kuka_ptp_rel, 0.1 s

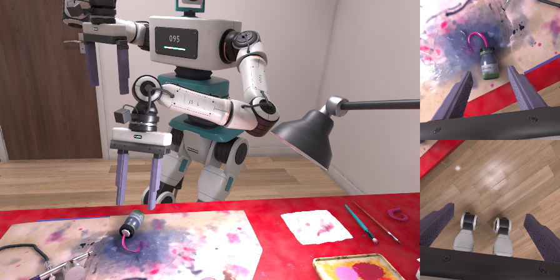R joints 105 7 -82 81 -77 102 -104, 440 17 272, 0 0 -100, 0 -100 0, 128. L joints 51 36 -47 93 41 -98 63, 571 275 62, 30 15 -94, 44 -90 0, 64. Torso joints 306. Camera 931 732 454, -75 -54 -38, -60 80 5

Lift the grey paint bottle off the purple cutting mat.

L: PTP_REL {A1 -0.55, A2 -0.28, A3 -0.31, A4 -1.30, A5 -0.57, A6 1.47, A7 -0.41}
